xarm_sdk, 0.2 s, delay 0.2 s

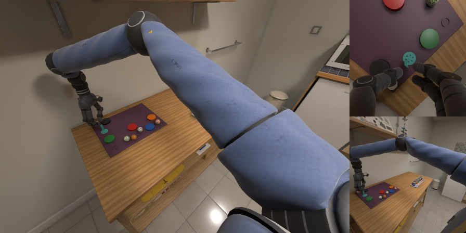R 871 140 88, -12 -2 -99, -86 51 9, 20, tips 0 -22 177, 15 21 178, -15 20 178. Base. Head -24 40. Camera 136 -36 627, 70 -31 -64, -41 -91 0
arm.set_servo_cartesian([871.0, 139.7, 87.8, 174.6, -4.8, -120.2])
arm.set_gripper_position(111)
arm.move_thumb(0.0, -22.1, 176.8)
arm.move_index(15.2, 20.7, 177.6)
arm.move_middle(-15.2, 20.0, 177.9)
base.move(0.0, 0.0, 0.0)
head.move(-24.2, 39.8)

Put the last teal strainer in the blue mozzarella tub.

arm.set_servo_cartesian([873.0, 137.3, 70.9, 174.6, -4.7, -119.2])
arm.set_gripper_position(52)
arm.move_thumb(0.0, -15.5, 176.8)
arm.move_index(15.2, 17.2, 178.6)
arm.move_middle(-15.2, 15.5, 177.9)
